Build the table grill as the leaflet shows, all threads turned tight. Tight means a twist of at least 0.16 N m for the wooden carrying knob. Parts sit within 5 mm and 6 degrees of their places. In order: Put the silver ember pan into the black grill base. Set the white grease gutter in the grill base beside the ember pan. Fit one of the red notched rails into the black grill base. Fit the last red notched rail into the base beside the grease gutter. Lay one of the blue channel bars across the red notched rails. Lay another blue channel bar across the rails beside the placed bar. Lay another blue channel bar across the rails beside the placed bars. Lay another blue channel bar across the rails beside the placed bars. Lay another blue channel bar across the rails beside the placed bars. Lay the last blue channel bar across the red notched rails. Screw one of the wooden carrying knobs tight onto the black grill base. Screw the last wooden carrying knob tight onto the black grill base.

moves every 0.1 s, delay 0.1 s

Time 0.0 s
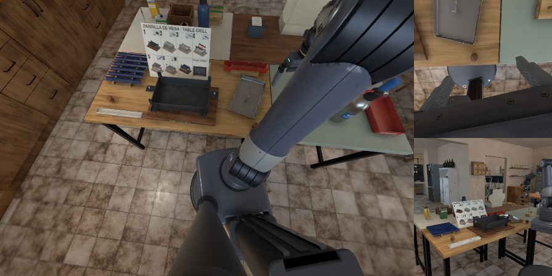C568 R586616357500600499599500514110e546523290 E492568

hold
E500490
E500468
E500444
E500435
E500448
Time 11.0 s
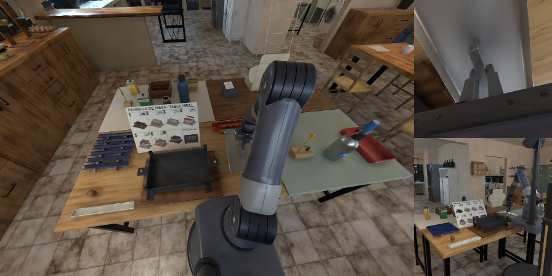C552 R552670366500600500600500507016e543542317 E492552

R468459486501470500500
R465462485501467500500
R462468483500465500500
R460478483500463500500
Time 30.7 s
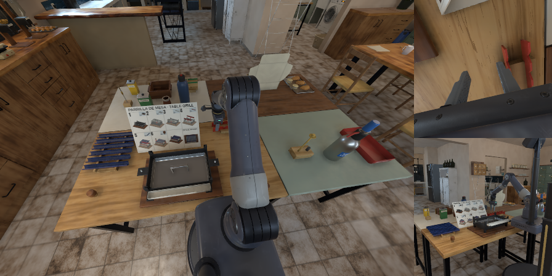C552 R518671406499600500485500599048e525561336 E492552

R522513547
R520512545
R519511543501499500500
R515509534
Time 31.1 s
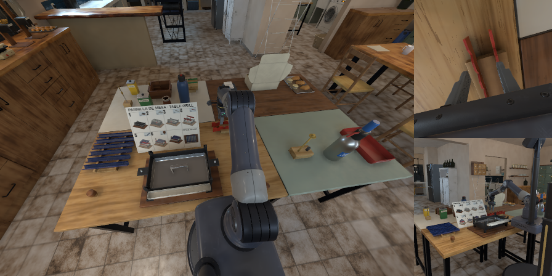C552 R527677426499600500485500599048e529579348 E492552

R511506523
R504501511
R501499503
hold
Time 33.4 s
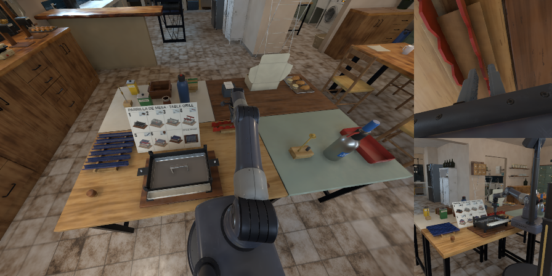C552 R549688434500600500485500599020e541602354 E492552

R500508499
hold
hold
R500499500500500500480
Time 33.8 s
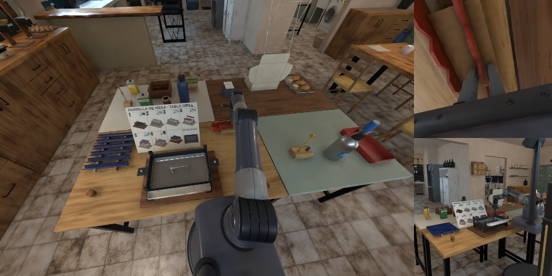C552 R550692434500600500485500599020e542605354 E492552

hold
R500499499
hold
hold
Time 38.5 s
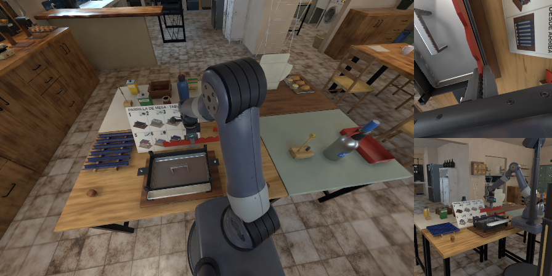C552 R481652361500600500487500599005e512537305 E492552

R459503492500500503500
R462503493
R473506494
R482509496500500501500
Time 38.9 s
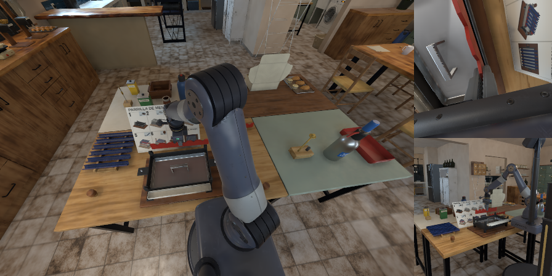C552 R464654358498600500487499599005e505540305 E492552

R492512498
R498511500
R501507499
hold
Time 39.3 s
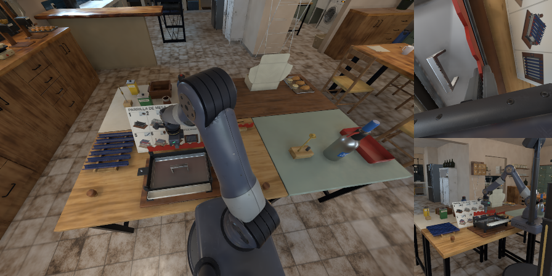C552 R460660357497600500487500599005e500543307 E492552

R503499500500500501500
R505499500
R504502500500500499500
R501504500500500497500
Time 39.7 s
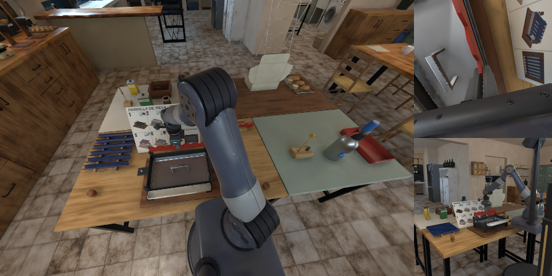C552 R461660358497600500487500599005e501543308 E492552

R500503503
R500501505
R500501503
R500501502501500500500
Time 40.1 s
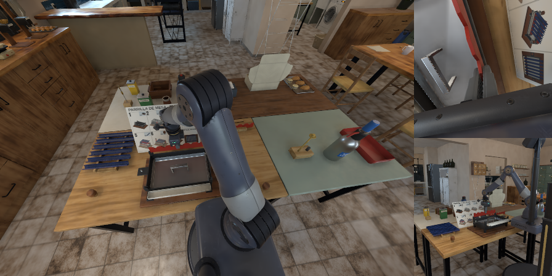C552 R461661359500600499487501599005e499545309 E492552

R500502502
R500503502
R500505501
R501506500
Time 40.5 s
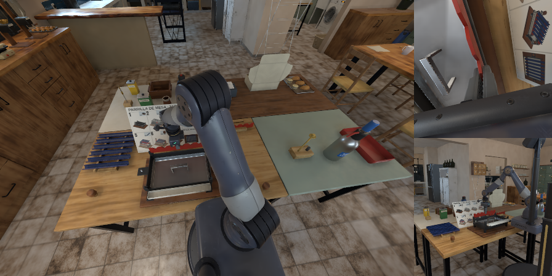C552 R461663359500600499487501599005e498545310 E492552

R501507499
R501506499
R501505499
R501504499
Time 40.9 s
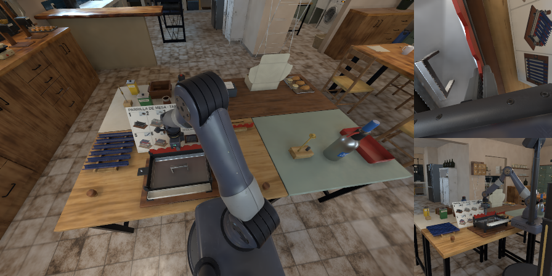C552 R461666358500600500487500599005e497546311 E492552

hold
hold
R501501499
R501500499500500500513
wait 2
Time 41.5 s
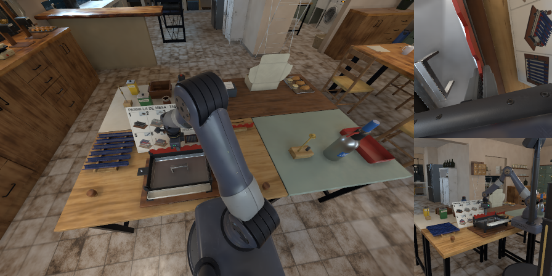C552 R461666358500600500487500599006e497547311 E492552

hold
hold
hold
R501489500
R502478500
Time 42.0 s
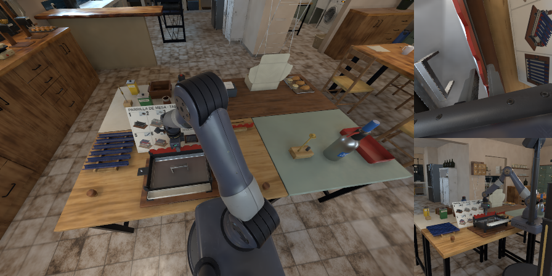C552 R461666358500600500487500599018e497547311 E492552

R507470504500500500503
R513469509500500500506
R524483520
R534501529500500500504
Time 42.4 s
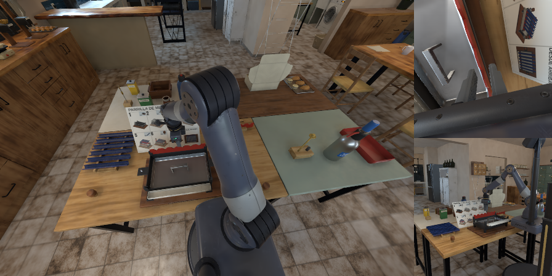C552 R464654362500600501487499599024e502542308 E492552

R539513533
R540514533500500500503
R540514533
R539514533501499500503
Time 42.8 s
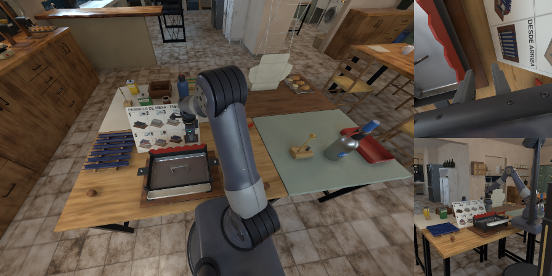C552 R481659375500600500487500599031e508545315 E492552

R539515533
R539514532500500499504
R539514533
R538514532501500500503
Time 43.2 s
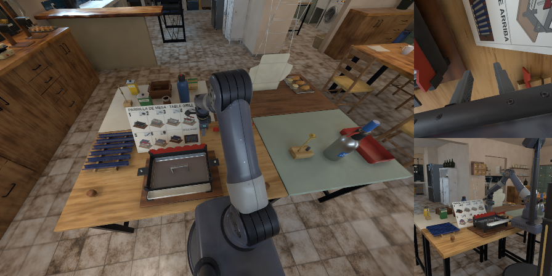C552 R497666389500600499486501599038e515551326 E492552

R540514533
R540513533501499500503
R538514532
R539514532500500500503
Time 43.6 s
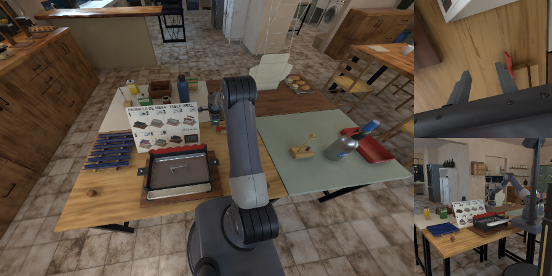C552 R514672404500600500485500599044e522560336 E492552

R537513531
R535512529
R527510522
R519506515
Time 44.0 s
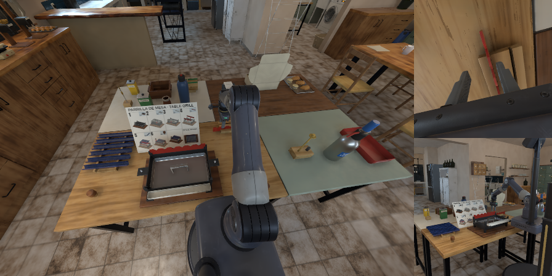C552 R530678416500600499485501599047e530572344 E492552

R509502507
hold
hold
hold
hold
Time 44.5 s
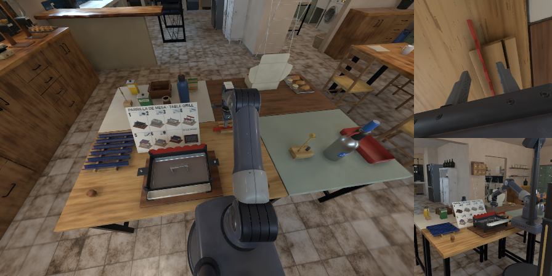C552 R533680419500600500485500599047e533577347 E492552

hold
R499499499
hold
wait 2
R510501501501499500494
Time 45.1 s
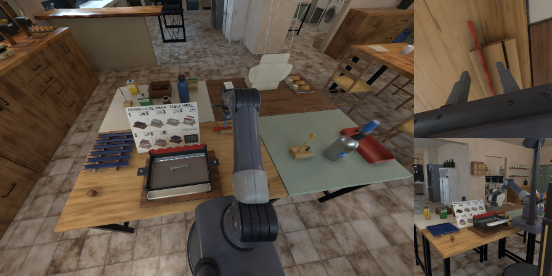C552 R533680419500600500485500599047e533577347 E492552

R522503503501499500480
R535506505500500500500
R541509506500500500487
R532514504
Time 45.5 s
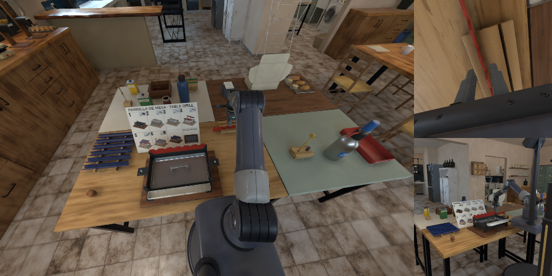C552 R544682421500600500485500599023e537579347 E492552

R520520502
R509521501
R503519500
R500511499
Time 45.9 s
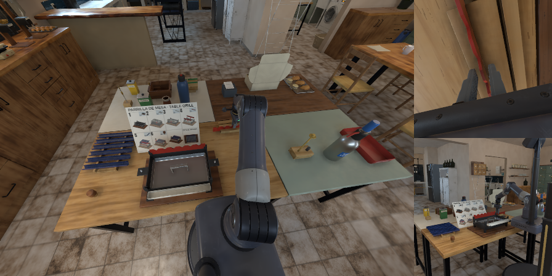C552 R551690422500600500484500599021e543586350 E492552

R500503499
hold
R500499499500500500479
hold
